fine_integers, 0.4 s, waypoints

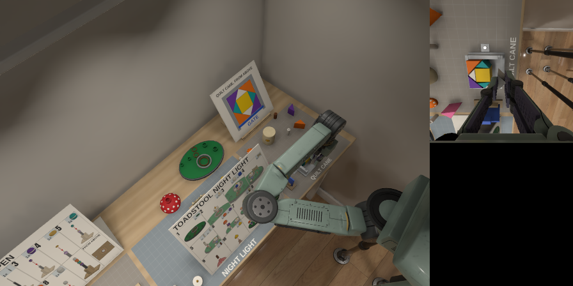R 490 -160 96, 0 0 -100, -99 11 0, 13. Base. Camera 392 419 1119, 40 -33 -86, -76 -63 -11
49013,-15991,9587,20888,-23432,-24,1278,0,0,0

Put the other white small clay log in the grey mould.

49052,-16008,5749,20891,-23443,12,714,5,15,0
